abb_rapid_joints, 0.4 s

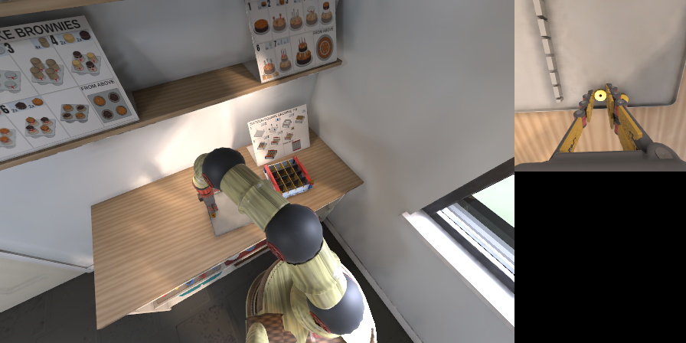R joints -39 45 36 70 1 29 -68, 521 396 848, 0 0 -100, -96 -28 0, 23. Torso joints 386. Base. Camera 51 192 1865, 56 -6 -83, -9 -100 0
MoveAbsJ [-38.7,44.8,36.3,69.5,0.7,29.2,-68.4], vmax, fine, tool0;
g_MoveTo 23.0;
Set_torso [385.7];
Set_base [0.0,0.0,0.0];

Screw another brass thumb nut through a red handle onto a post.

MoveAbsJ [-38.7,42.1,36.1,71.2,0.6,30.3,-68.4], vmax, fine, tool0;
g_MoveTo 14.8;
Set_base [0.0,0.1,0.0];
